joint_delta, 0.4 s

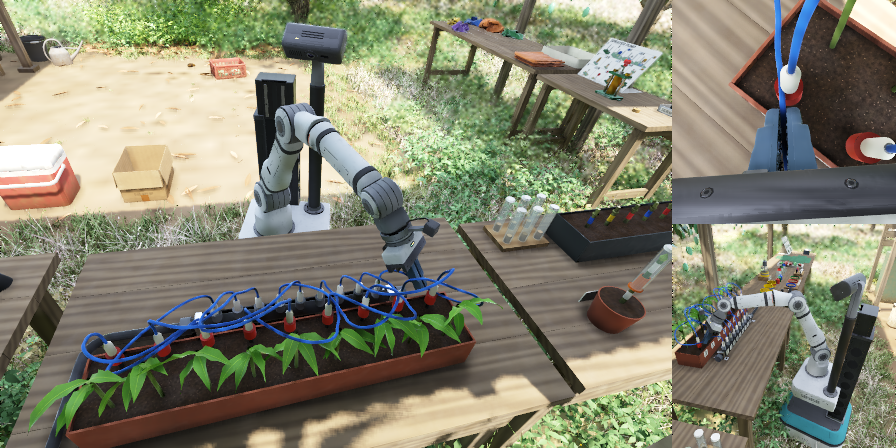R joints -34 23 75 17 51 -31, 593 428 131, 30 49 -82, 85 -52 0, 5. Torso joints 186. Base. Camera 1111 208 726, -77 3 -64, -2 100 6

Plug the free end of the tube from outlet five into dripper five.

R501500495524518452497 B500500500
